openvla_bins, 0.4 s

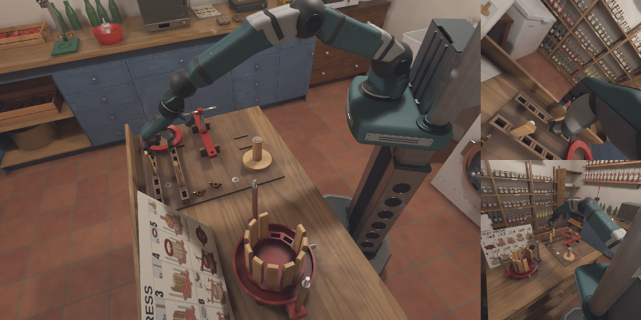R -250 -29 848, 3 66 75, -95 25 -18, 22, tips 15 21 125, 15 72 125, 6 44 74. Base. Camera 774, -5 -70 -71

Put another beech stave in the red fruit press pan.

79 115 162 140 114 135 59 128 128 128 128 128 128 128 128 128 128 128 128
